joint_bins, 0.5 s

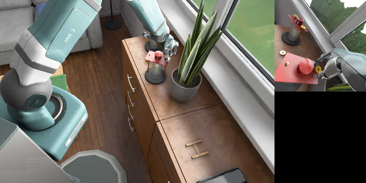R joints 27 43 103 -3 0, 619 -260 165, -1 0 -100, 89 -45 -1, 1, tips 1 34 125, 29 57 126, 6 44 70. Torso joints 763. Base. Camera -89 -353 810, 56 19 -80, 37 -93 3

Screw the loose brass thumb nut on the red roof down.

128 128 128 128 128 0 134 126 127 125 130 127 128 128 128 128 128 128 128
